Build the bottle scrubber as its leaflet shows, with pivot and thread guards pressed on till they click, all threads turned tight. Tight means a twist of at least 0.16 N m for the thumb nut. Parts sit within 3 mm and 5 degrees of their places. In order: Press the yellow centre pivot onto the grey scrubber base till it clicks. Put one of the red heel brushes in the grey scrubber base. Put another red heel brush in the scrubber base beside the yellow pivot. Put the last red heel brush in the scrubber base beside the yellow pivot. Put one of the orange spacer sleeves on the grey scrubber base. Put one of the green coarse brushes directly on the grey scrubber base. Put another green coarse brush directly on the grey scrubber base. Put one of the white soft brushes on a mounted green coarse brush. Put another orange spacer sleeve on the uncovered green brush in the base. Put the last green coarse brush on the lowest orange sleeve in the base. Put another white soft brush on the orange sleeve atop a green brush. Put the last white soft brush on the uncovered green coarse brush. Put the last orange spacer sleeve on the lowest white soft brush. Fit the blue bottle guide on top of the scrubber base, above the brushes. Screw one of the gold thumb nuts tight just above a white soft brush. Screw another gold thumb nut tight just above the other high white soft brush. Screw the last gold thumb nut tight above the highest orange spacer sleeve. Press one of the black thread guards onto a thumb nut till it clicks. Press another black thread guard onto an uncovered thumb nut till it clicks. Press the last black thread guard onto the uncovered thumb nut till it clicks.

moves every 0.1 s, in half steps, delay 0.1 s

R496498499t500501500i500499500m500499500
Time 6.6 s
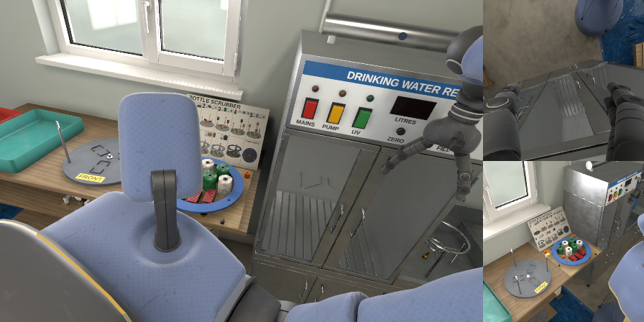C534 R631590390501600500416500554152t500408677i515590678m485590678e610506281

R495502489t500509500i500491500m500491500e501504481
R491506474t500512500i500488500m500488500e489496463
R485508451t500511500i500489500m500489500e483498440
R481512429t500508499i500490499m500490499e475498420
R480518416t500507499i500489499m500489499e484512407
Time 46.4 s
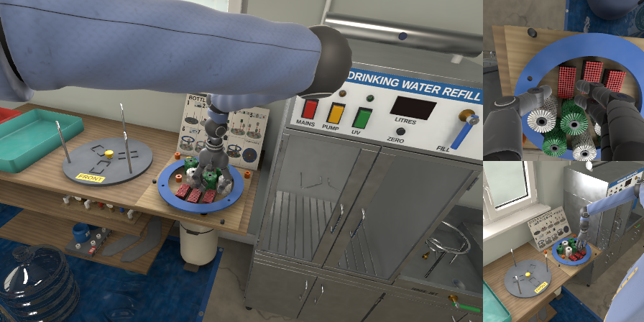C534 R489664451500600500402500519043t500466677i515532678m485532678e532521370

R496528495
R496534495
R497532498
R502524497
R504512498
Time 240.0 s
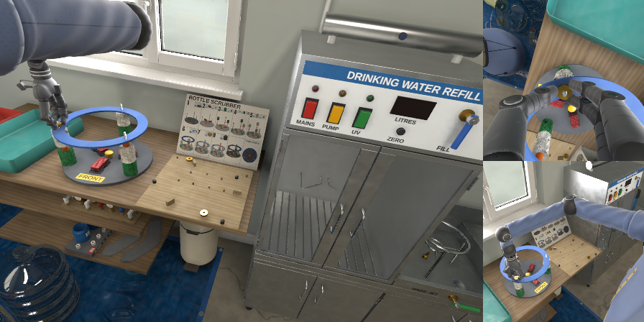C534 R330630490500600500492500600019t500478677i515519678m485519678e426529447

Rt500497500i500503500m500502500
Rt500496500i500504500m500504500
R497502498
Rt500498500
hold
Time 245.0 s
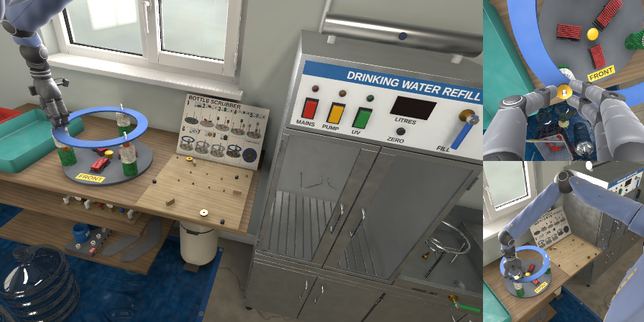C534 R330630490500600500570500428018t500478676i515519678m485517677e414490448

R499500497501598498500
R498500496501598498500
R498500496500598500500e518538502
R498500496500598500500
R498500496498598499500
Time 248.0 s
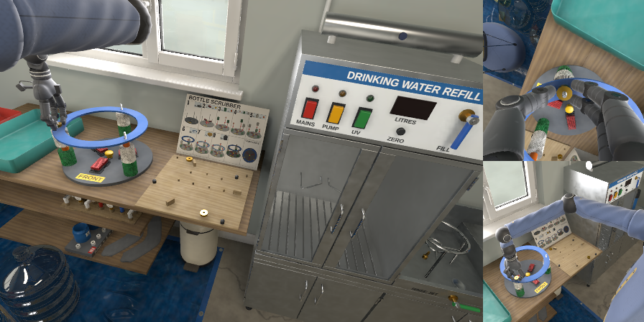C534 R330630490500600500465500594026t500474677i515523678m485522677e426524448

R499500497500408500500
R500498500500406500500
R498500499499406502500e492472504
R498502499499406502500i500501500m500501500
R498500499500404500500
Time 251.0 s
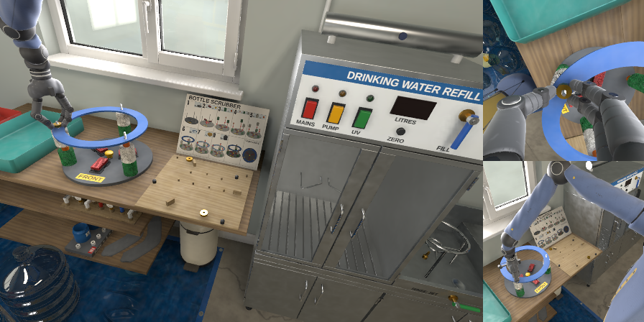C534 R330630490500600500557500582019t500476677i515520678m485517678e392466442

Rt500509498i500495499m500498498
R498500499500526500500m500497499e523520508
R498500499502568501500i500495499m500496499
R498500499502594501500
R498502499501602498500t500508497i500494498m500495498
R497502498499602497500t500509497m500494498
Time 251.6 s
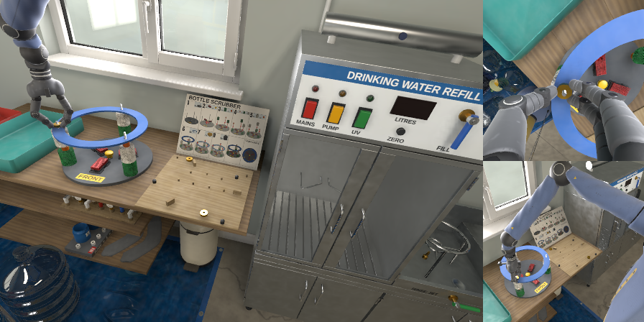C534 R330630490499600500591500541018t500478677i515519678m485518678e402475445

R497500498501602498500t500510497i500493498
R498500499501604498500e532544510
R498500499500604500500
R498502499500604500500
R499502497501602498500e523542506
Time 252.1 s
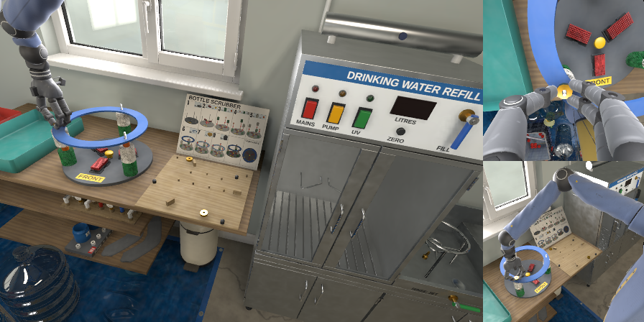C534 R330630490499600500584500446017t500478677i515519678m485517678e412488448

R499500497501602498500
R498502496501600498500
R498502496501598498500e519540503
R498500496500598500500
R498502496500598500500
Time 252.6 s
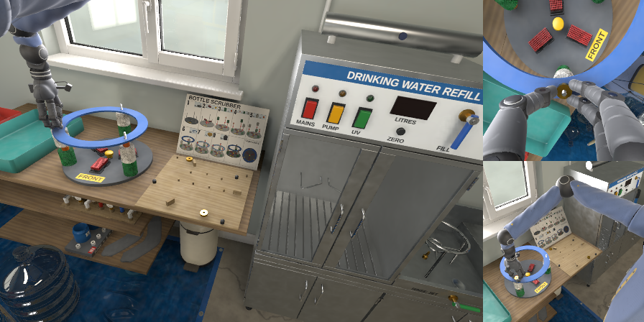C534 R330630490500600501503501400017t500478677i515519678m485517678e419499449

R498502496498598499500e513538502
R496500495498600499500
R496500495501600498500
R496500495501598498500e509536501
R496500495500598500500
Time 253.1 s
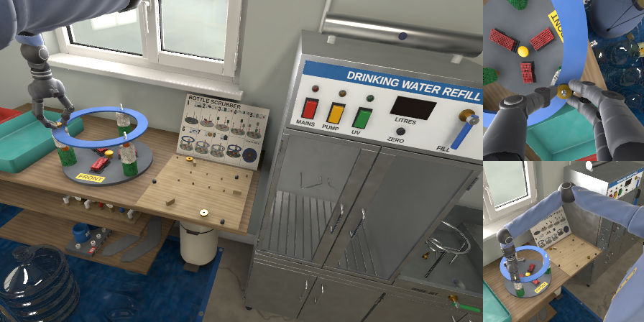C534 R330631490500600500420500440017t500478677i515519678m485517678e423509449

R494500494500598500500
R494500494500596500500e503526499
R494500494500594500500
R493500496500594500500
R493500496500594500500
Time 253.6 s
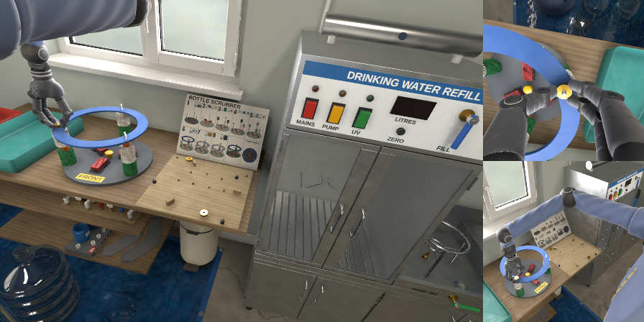C534 R331631490500600500404500529017t500478677i515518678m485517678e425518448

R492500494500592500500
R492500494500594500500e498524499
R492500494501594498500e493520500
R492500494501592498500t500510496i500495498e497524498
R491500496500582500500t500506498i500497499m500496499e497522498
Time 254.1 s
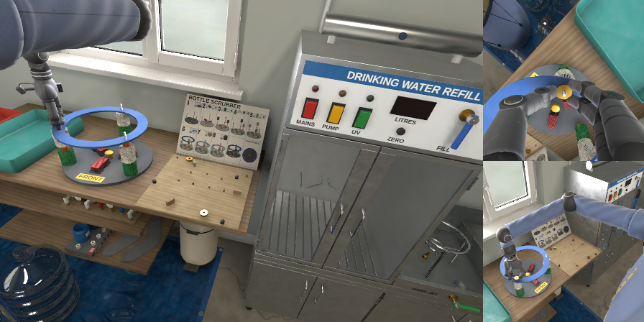C534 R331631490500600500464500593017t500478677i515518678m485517678e426526448

R492498497500546500500t500501500i500499500m500499500
R492500497t500498500i500501500m500501500
Rt500497500i500502500m500502500
Rt500496500i500503500m500503500
Rt500496500i500505500m500505500
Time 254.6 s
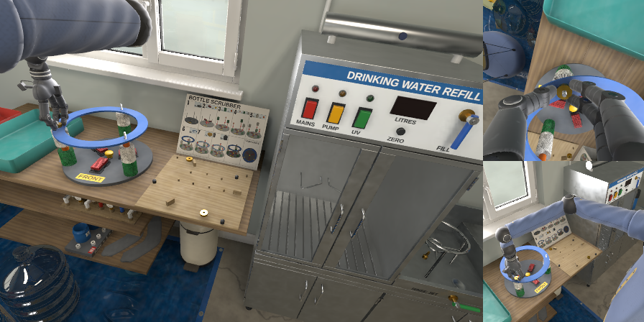C534 R330631490500600500493500600022t500476677i515520678m485520679e426527447

Rt500498500m500505500
Rm500505499
Rm500502499
hold
R497500498500488500500t500501499e496486502
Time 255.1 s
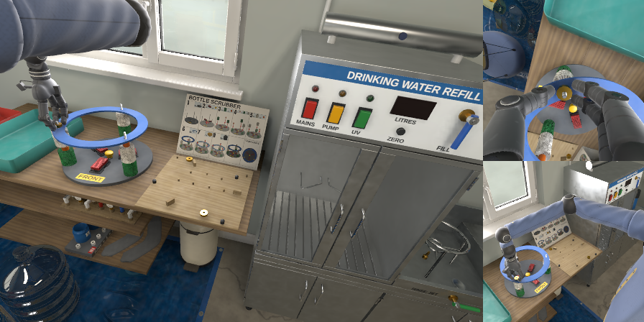C534 R330631490500600500492500600030t500473677i515525678m485525678e426527447

R498500499500452500500e495470504
R501500498500420500500
R499500497499408502500e495470504
R499500497499406502500
R498498499500406500500
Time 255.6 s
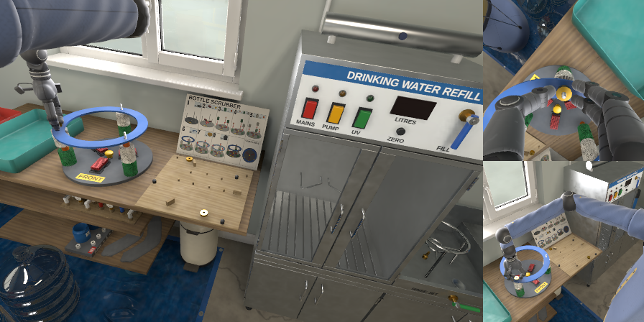C534 R330631490500600500436500577029t500474676i515525678m485525678e425519448

R500502500500406500500
R498500499499404502500e491466503
R499500497500404500500
R498500499502402501500
R498502499499402502500e492468502
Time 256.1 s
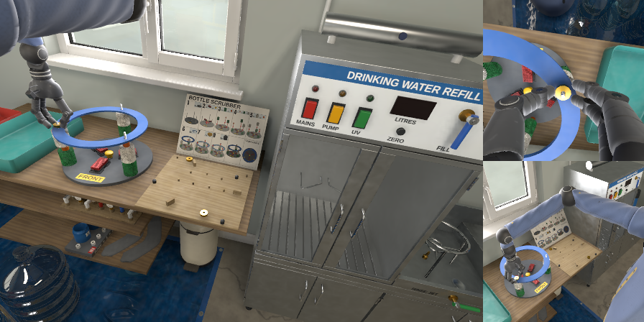C534 R330631490500600500400500495029t500473676i515525678m485525678e423511449

R498500499500402500500
R498498499500402500500
R496498499499402502500e483462500
R498502499500402500500
R498500499500402500500
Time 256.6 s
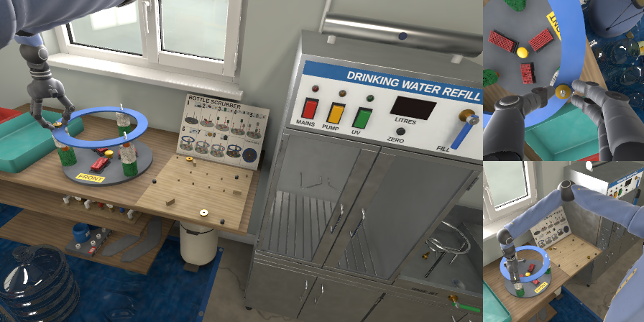C534 R330631490500600500446500416029t500473676i515525678m485525678e419500449

R498502496500402500500e479464498
R498498499499402502500
R498498499499402502500e476456496
R498500499500402500500
R498500496500400500500
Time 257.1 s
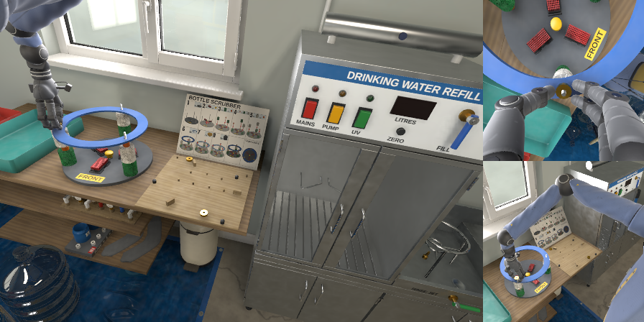C534 R330631490500600500537500407029t500473676i515525678m485525678e412489448

R499500497499398502500
R499500497499398502500e471456493
R499500497501398503500
R497498498501398503500
R499500497500396500500t500504500i500495499m500497500e457458488
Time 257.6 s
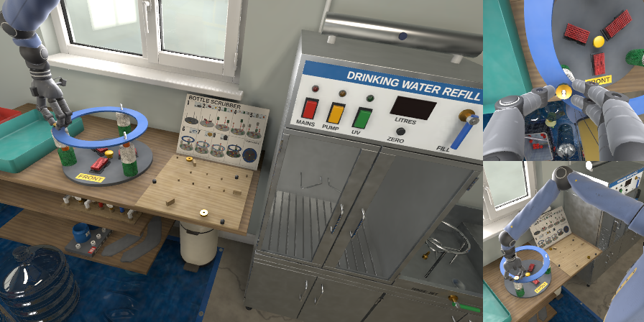C534 R330631490500600500598500480029t500473676i515525678m485525678e404477446

R499500497500396500500i500494499m500496500
R499500497500396500500t500504501i500494500
R499500497499398502500t500499500i500495500m500496500
R501500498499404502500i500501500m500496501e457466485
R499500497500442500500t500500499
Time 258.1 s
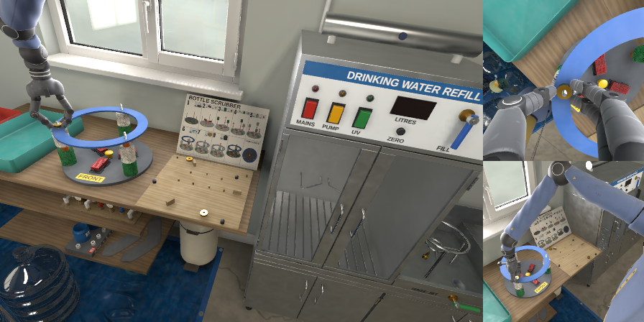C534 R329631490500600500570500571022t500476677i515520679m485521678e391466442

R499500497500482500500m500496501
Rm500498500
R501500498500500500500t500503499i500497499m500497498
R498500499t500506498i500494498m500496497
R497500498500508500500t500504499i500496499m500498499
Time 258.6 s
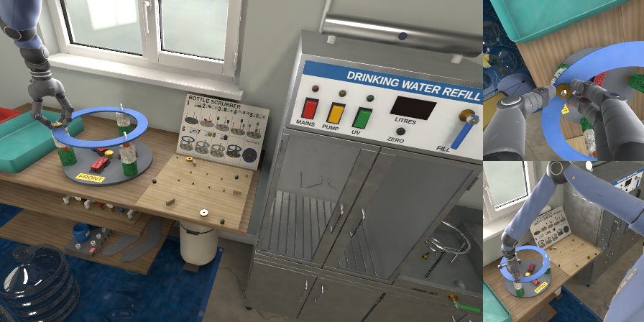C534 R330631490500600500557500582020t500476676i515520678m485517678e390465441

R497500498500542500500e533526512
R497500498501580498500t500504499i500497500m500497500
R498502499501598498500t500505499i500496499m500494498
R497502498501604498500t500506498i500496499m500494498
R497500498503604499500t500506498i500495498m500493497
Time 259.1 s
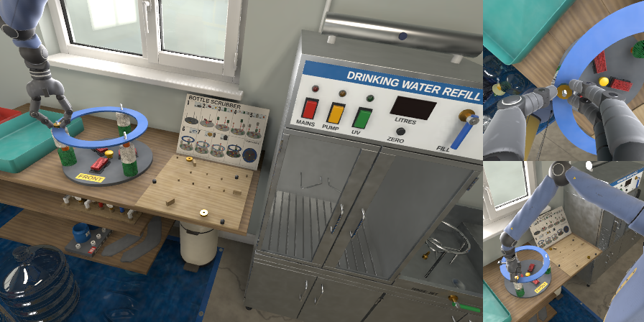C534 R330631490500600500594500534018t500477676i515519678m485518678e401474445

R497502498501604498500t500506498
R497502498500602500500t500507498i500494498m500493498e532544510
R497500498500602500500
R498500496501604498500
R497500498501604498500
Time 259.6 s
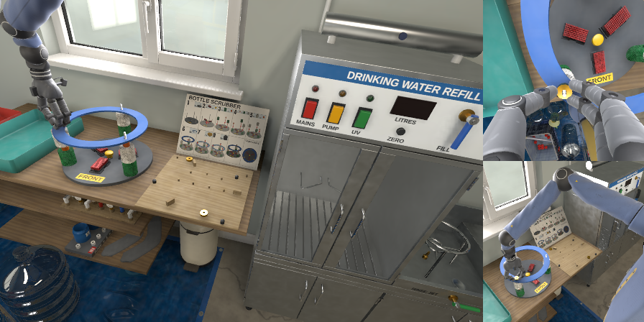C534 R330631490500600500579500439018t500478676i515519678m485517678e412487448

R497500498501600498500e523544506
R498502496500598500500
R498500496500598500500e515536503
R498500496501598498500
R495500497501598498500
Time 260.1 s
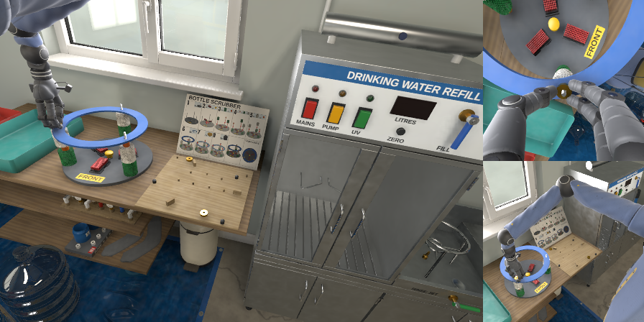C534 R330631490500600500495500400018t500477676i515518677m485517678e418498449

R495500497500598500500
R498500496500598500500e512540501
R496500495498600499500
R496500495498600499500
R496500495501598498500
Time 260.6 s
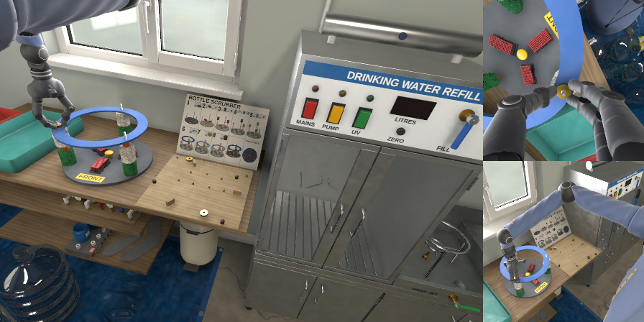C534 R330631490500600500416500446018t500477677i515517677m485516678e423509449

R496500495501598498500e502528501
R495500497500598500500t500509497m500495499
R494500494500598500500
R494500494500596500500
R494500494500594500500e504526498
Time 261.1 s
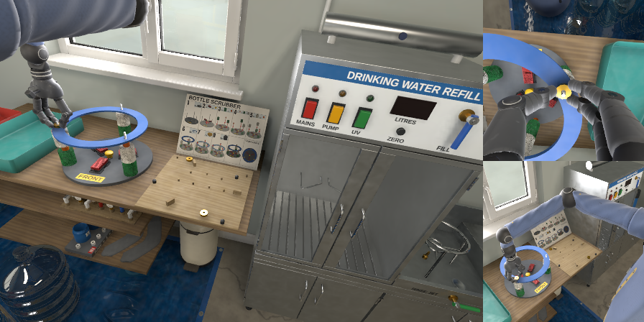C534 R330631490500600500407500537018t500477677i515517677m485517679e425519448

R493500496501592498500e496522499
R493500496501592498500e496524499
R492500494500594500500e502528497
R492500494500592500500t500508497i500496499m500495498e497528498
R493500496500566500500t500503499i500498500m500497499e496516499
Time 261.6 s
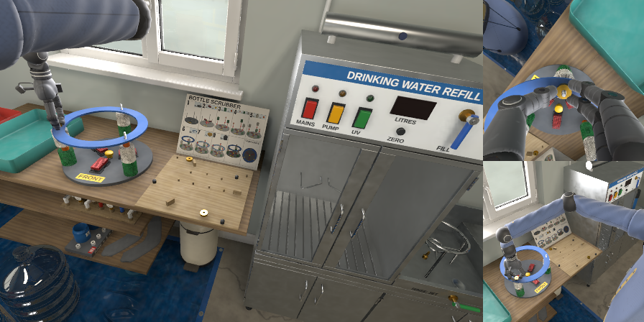C534 R331631490500600500472500596017t500477676i515517677m485517679e426526448

R493500496500526500500t500499500i500500499m500500499e498508499
Rt500497500i500501500m500501500
Rt500496500i500503500m500502500
Rt500496500i500504500m500503500
Rt500498500
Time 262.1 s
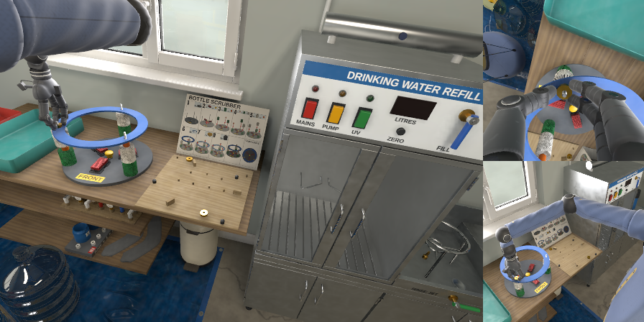C534 R330631490500600500493500600023t500474676i515520678m485520679e426527447

Rt500501500m500502499
Rt500501500
R497502498500472500500e495462504
R498502499500436500500e491444506
R498498499500414500500
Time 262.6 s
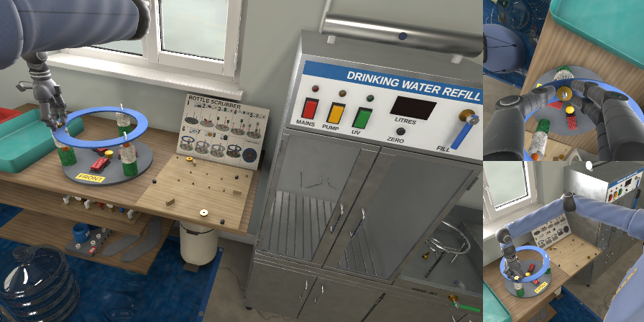C534 R330631490500600500469500595027t500474676i515523678m485523678e425520448

R499500497500408500500i500501500m500503500
R500500500499406502500e494466501
R501500498499402502500m500502500
R498500499500402500500i500501500
R498502499500402500500e489470502
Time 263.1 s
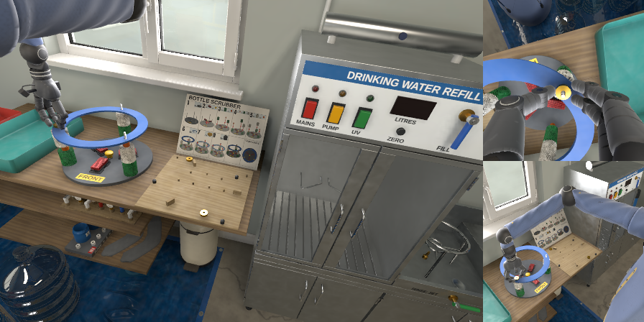C534 R330631490500600500406500533028t500474676i515524678m485526678e423511449

R498500499500402500500
R498498499499402502500e483462500
R498498499499402502500
R498500499500402500500
R498502496500404500500
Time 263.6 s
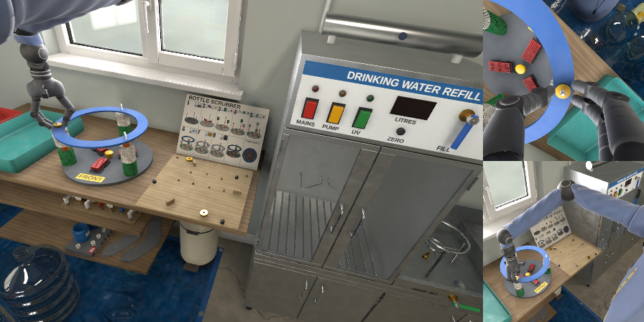C534 R330631490500600500419500442029t500473677i515524678m485525678e419501449

R496498499499410502500
R498502499500414500500
R498500499502412501500
R498500499499406502500
R498500499499404502500
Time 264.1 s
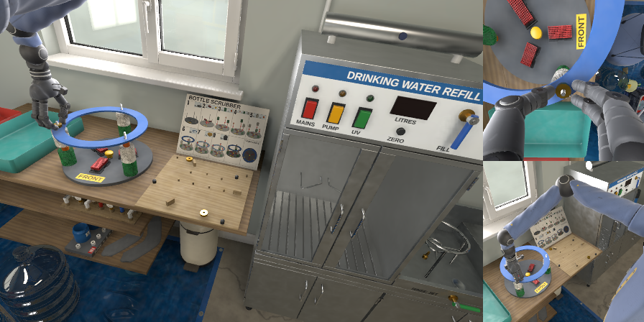C534 R330631490500600499493499400029t500473677i515524678m485525678e415493449

R497500498502402501500
R498500496500402500500i500501500e470458494
R499500497500402500500
R499500497499402502500e467456492
R499500497499402502500
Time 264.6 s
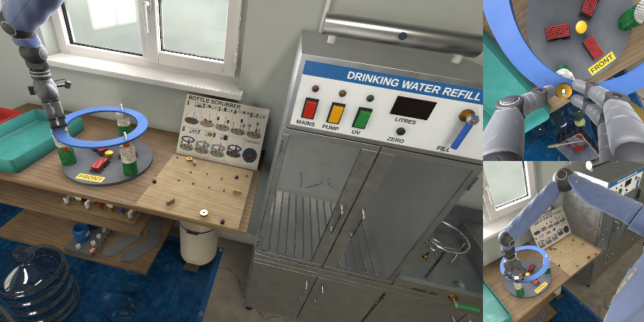C534 R330631490500600500577500437029t500474677i515525678m485525678e407481447

R498498499500402500500
R499500497500408500500
R498504496499444502500
R499508497e506508502
R501506498500498500500e509516504
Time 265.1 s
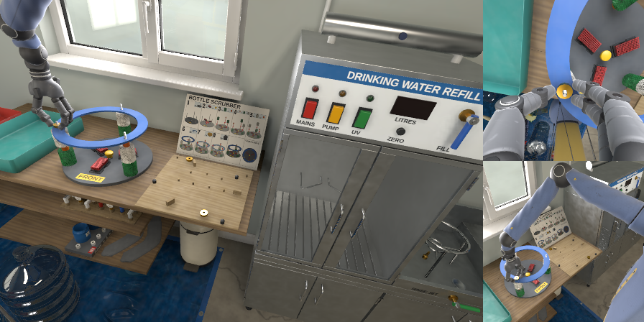C534 R329631490500600499600500495029t500474677i515525678m485525678e401475445

R498504499
hold
hold
hold
R498500499e511508502
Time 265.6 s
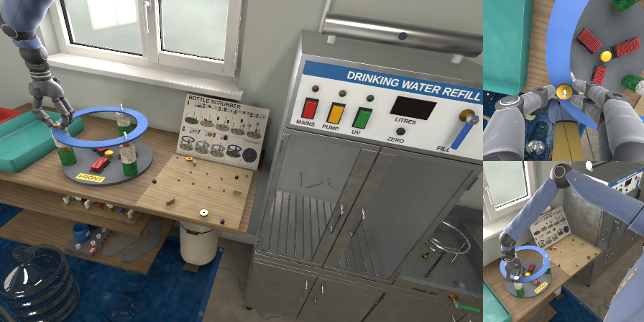C534 R329631490500600499600500496029t500474677i515525678m485525678e401476445

R498498499t500504500i500497500m500497501e517514504
R499498497t500505500i500496500m500495500
Rt500505500m500495500
Rt500499500i500496500m500494500
Rt500499500i500501500m500495500
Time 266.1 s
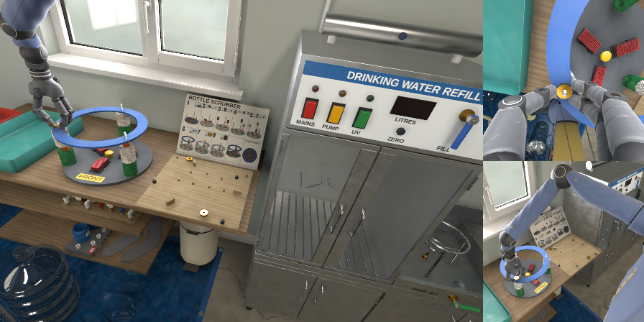C534 R329631490500600500600500495022t500477677i515522678m485520678e403477446

Rm500494500
Rt500504499i500498500m500498499
Rt500509497i500494498m500495497
R497500498502508501500e508512503
R497500498502544501500t500507498i500496499m500495498e537546510
R498500499500582500500t500507498i500494499m500493498
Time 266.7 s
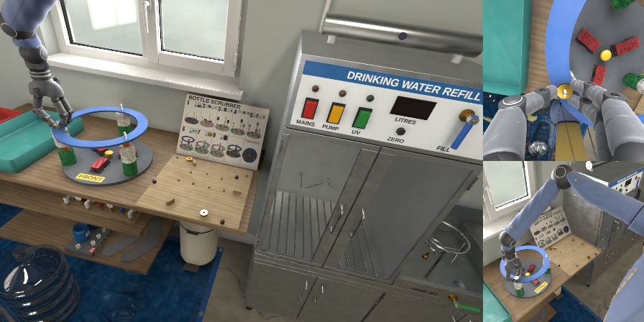C534 R329631490500600500598500481019t500478676i515522678m485518678e408481447

R500500500500600500500t500508497i500493498m500492497
R498500499501602498500t500511496i500491497m500491497
R498500499501602498500t500512496i500491497m500491497
R498500496501602498500
R498500496501596498500
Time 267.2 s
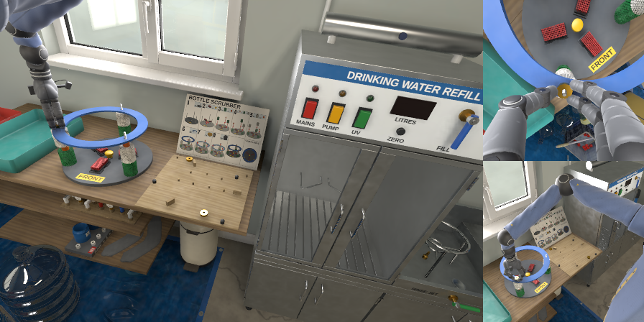C534 R330631490500600500539500408018t500478676i515520678m485517678e416495449

R499500497500588500500t500512495e513530502
R498500496500586500500e502516501
R498500496498590499500
R498500496498594499500e509534501
R499500494501596498500
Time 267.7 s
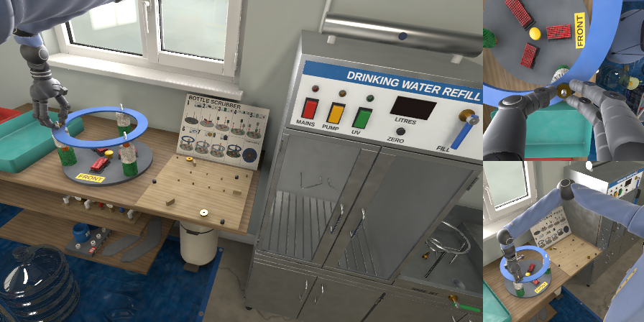C534 R330631490500600500455500411018t500478676i515520678m485516677e420503449

R497498493501596498500
R497500493500582500500
R496500495500562500500e497498501
R496500495500552500500e490474500
R494500494500550500500e490478500
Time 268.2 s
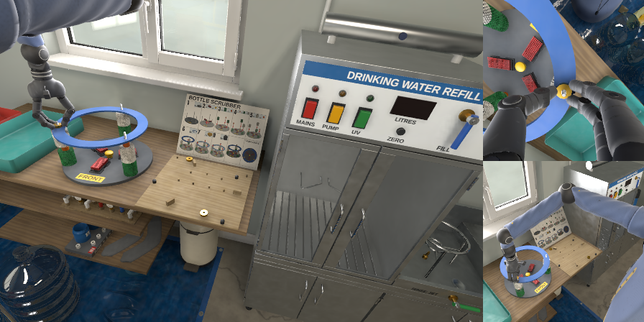C534 R330631490500600500407500463018t500477676i515519677m485516678e422506449

R496498492498548499500e494496501
R497500493498548499500
R496500492500538500500
R494500494500526500500
R494500494500518500500
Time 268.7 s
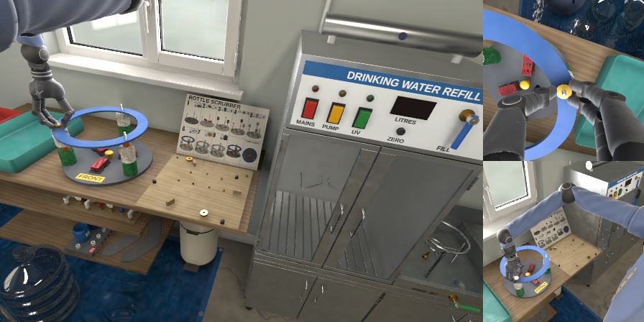C534 R331631490500600500400500501019t500477676i515519677m485518678e422508449

R494500494500516500500e493488500
R494500494500516500500e490480500
R493500496500516500500t500514495i500496498e490484500
R495500497500526500500e490496500
R495500497500538500500
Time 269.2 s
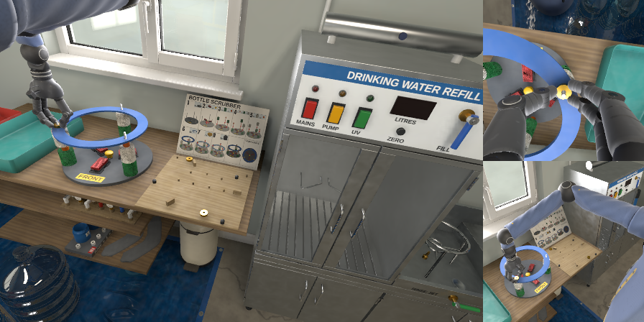C534 R330631490500600500402500521017t500478676i515517676m485518678e421505449

R495502497500546500500
R493502496500548500500e497504501
R493502496500548500500e490484500
R493502496500548500500e493490500
R494502498500540500500e497506501
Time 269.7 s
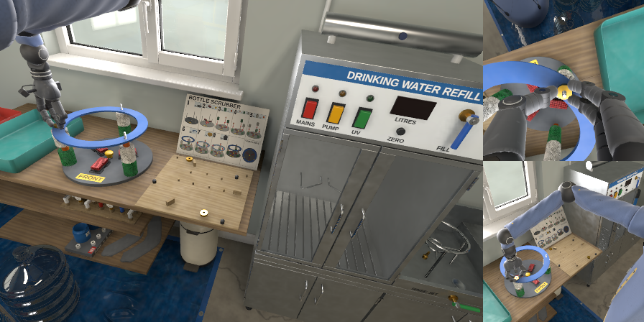C534 R330631490500600500421500562017t500478676i515516676m485519678e422505449

R498500499500492500500
Ri500498500m500488496
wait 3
Rt500509497m500492497
Rt500503499i500499500m500497499
Rt500499500i500501500m500501500
Rt500498500i500502500m500502500
Rt500497500i500504500m500503500
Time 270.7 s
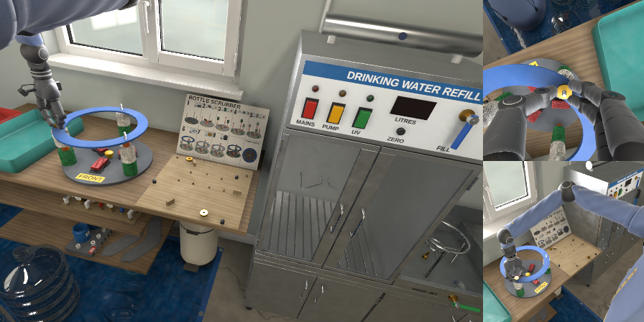C534 R330630490500600500419500559019t500477676i515518676m485520678e422505449

Rt500496500i500505500m500504500
Rt500493500i500509501m500509500
Rt500495500m500507500
hold
hold
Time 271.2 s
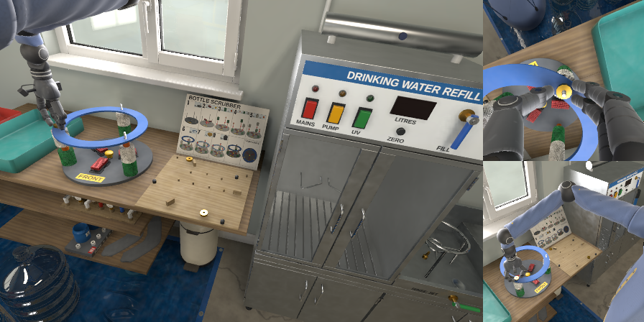C534 R330631490500600500419500559035t500470676i515527677m485528678e421505449

R499498497i500501501
R499478497
R497454498m500499499
R497426498t500501500e496434495
R499408497500498500500e497406491
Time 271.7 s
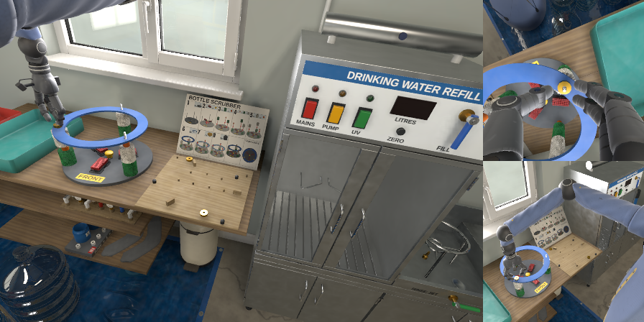C534 R330621490500600500419500559036t500470676i515528678m485528678e422498448

R512404489500492500500m500501500e516416487
R532420481498486499500e537438484
R558460467498476499500e560462483
R578498456498468499500e578480481
R587522450498466499500e584494480
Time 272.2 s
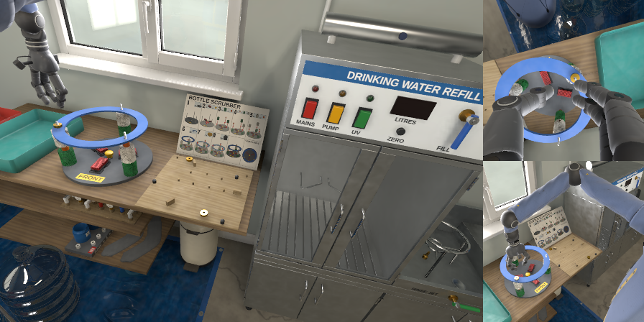C534 R343605483500600501410500543035t500471676i515528678m485528678e436482444

R586530447498464499500e582500478
R584534448498464499500e578504478
R582536450498464499500e576508477
R584536451498464499500e583522474
R584536451497464501500
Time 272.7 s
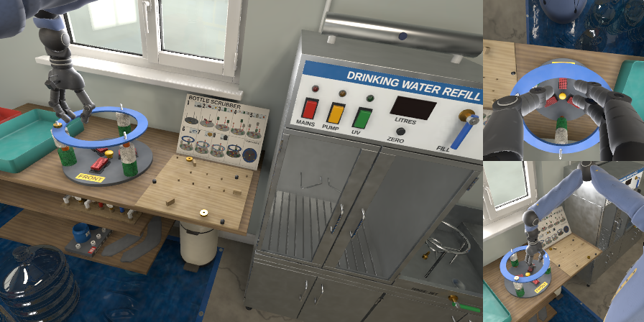C534 R367614469500600500400500510035t500471676i515528678m485528678e459484437

R584536451500466500500
R582536450500466500500
R582536450498464499500
R584536451498464499500e571506459
R585536453500466500500
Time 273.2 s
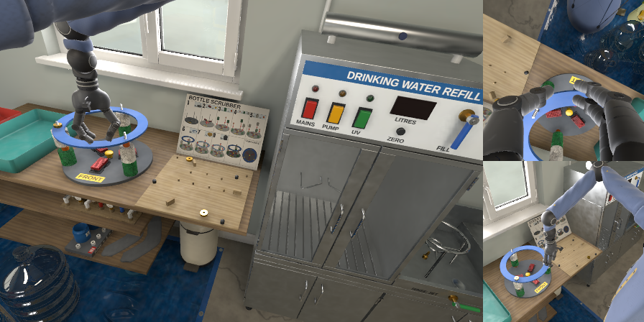C534 R391625456500600500403500475035t500471676i515528678m485528678e480488426

R584534455500466500500
R584536458500464500500e578532446
R586538462498464499500e585554439
R590540464498464499500e584560434
R591540470500464500500e575538432
